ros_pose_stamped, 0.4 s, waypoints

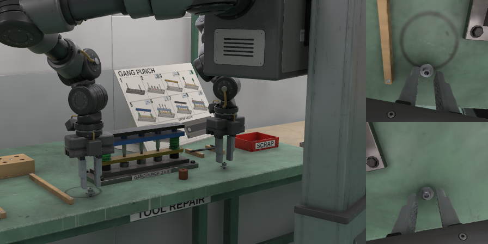R 288 -184 895, 2 -1 -100, -29 -96 0, 30. L 422 228 895, -1 0 -100, -45 -89 0, 23. Base. Camera -500 1135 1293, 57 -80 -19, -81 -58 1
right_pose: {position: {x: 0.2878, y: -0.1843, z: 0.8953}, orientation: {x: 0.989, y: -0.149, z: 0.010, w: 0.003}}
right_gripper: {position: 0.0298}
left_pose: {position: {x: 0.4219, y: 0.2277, z: 0.8951}, orientation: {x: 0.972, y: -0.233, z: -0.003, w: 0.000}}
left_gripper: {position: 0.0234}
base: {forward: 0.0000, left: 0.0000, turn_left: 0.000}

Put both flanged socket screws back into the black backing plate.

right_pose: {position: {x: 0.2873, y: -0.1834, z: 0.8878}, orientation: {x: 0.989, y: -0.150, z: 0.007, w: 0.000}}
right_gripper: {position: 0.0228}
left_pose: {position: {x: 0.4223, y: 0.2290, z: 0.8880}, orientation: {x: 0.972, y: -0.233, z: -0.001, w: 0.001}}
base: {forward: 0.0004, left: 0.0000, turn_left: 0.000}
